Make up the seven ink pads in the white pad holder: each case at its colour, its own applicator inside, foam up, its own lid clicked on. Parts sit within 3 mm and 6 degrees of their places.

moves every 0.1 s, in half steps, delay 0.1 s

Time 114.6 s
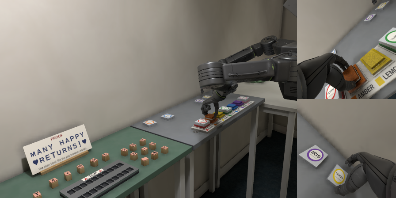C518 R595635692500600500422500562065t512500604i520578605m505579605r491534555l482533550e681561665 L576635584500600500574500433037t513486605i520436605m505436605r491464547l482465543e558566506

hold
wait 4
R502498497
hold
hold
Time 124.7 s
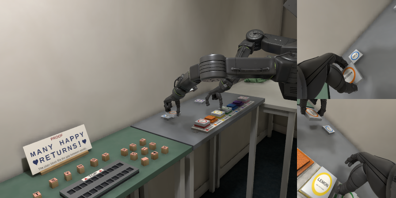C518 R586631617501600500425501567065t513500605i520578605m505578605r492534555l482532549e654551648 L534631587500600500566500425048t513494605i519433605m506433605r492465547l482465543e559558499

R485500648l500500501 L660498489498492499500
R485498648502492501500 L655498489498490499500
R484498645 L647500491498490499500
R483500647499494502500e539512525 L630502491500490500500
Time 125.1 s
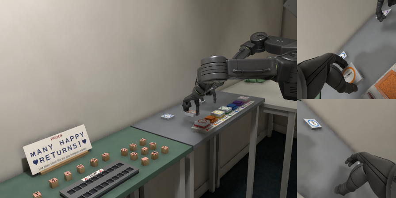C518 R583631640501600500423500564065t513500605i520578605m505578605r492534555l482532550e663554656 L557631585500600500570500428048t513494605i519433605m506433605r492465547l482465543e559560499

R483500647499494502500r500499500e527512517 L609506494501492498500
R483502639501492503500 L580514495501492498500
R486508624 L550520497
R489516598502494501500 L525520498498494499500t503456487i499524494r499499500l500499500
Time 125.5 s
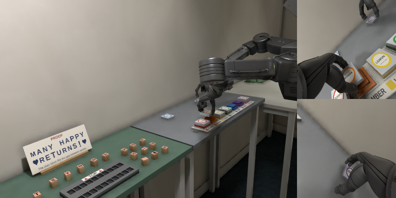C518 R580632662501600499421501561065t513500605i520578605m505578605r492534556l482532550e667556658 L573632585500600501573501432048t513494605i519433605m506433605r492465547l482465543e558562505

R493526565502494501500
R497526538
hold
hold
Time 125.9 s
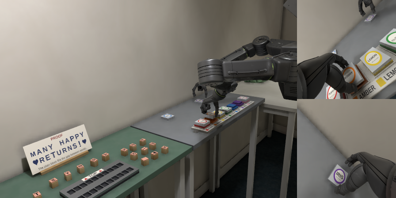C518 R578635673500600500419500558065t513500605i520578605m505578605r492533556l482532550e667560659 L575634585500600500574500433048t512494605i521434605m506433605r491464547l481465543e558563506

hold
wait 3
L502500497
hold
hold
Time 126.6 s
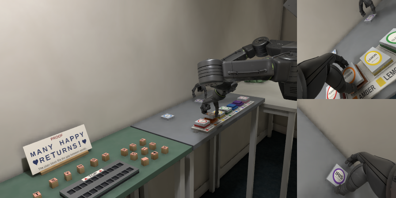C518 R578636674500600500419500558065t513500605i520578605m505578605r492533556l482532550e667561659 L575634585500600500574500433048t512494605i521434605m506433605r491464547l481465543e558564506

hold
hold
R501508498 L500498500
R502518497 L498500503
R502530497 L498502503
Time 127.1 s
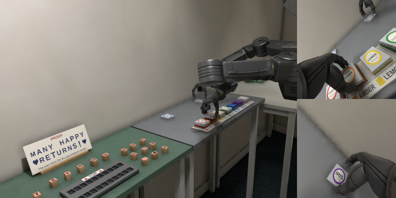C518 R578637674500600500419500558065t513500605i520578605m505578605r492533556l482532550e666561658 L575634584500600500574500433048t512494605i521434605m506433605r491464547l481465543e558564506

R503536499t500503500i500496500m500497500 L498506503
R503534499t500505500i500494500m500495500 L499512502
R503528499i500494500m500495500e490514493 L502520501t505456487m498521494
Rt500505500i500494500m500495500 L503524499500498500500
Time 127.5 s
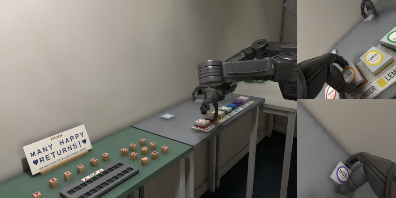C518 R578643673500600500419500558057t513504605i520573605m505574605r492533556l482532550e665565658 L575636585500600500574500433048t512494605i521434605m506433605r491464547l481465543e558565507

Rt500505500i500494500m500495500 L504528498
Ri500494500m500495500 L504526498
Rt500499500i500499500m500495500 L504530498500498500500e500514512
Rt501516499i499492500m500494499r500500499l500501499 Le500510512
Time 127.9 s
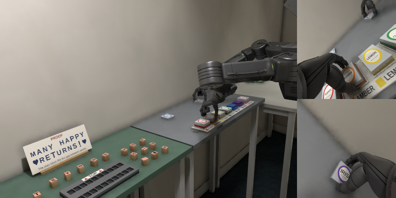C518 R579643673500600500419500558052t513505604i520569605m505570605r492533556l482532550e665565658 L575638585500600500575500434048t512494605i521434605m505433605r491464547l481465543e558566508

Rt502534493i498485498m500487497r500500498l500500498
Rt504547485i498478495m499481494r500500497l501500498 L502524497
Rm499480494l501500498
Rt504545484i498475494m499478493r500500498l501501498
